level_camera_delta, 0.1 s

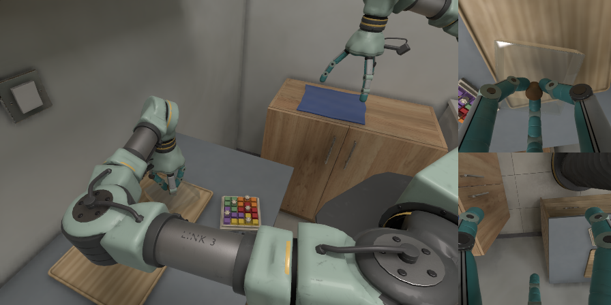R 370 312 705, 0 100 0, -85 0 -53, 142, tips 0 -82 147, 71 41 147, -71 41 147. L -149 548 498, 0 100 0, -99 0 14, 17, tips 0 15 146, 14 -8 146, -15 -8 146. Base. Camera 1453, 2 64 77, 100 -3 0

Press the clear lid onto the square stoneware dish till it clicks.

R500500500500500500500 L525487497500510500485t500488494i484509491m517509491 B500500500
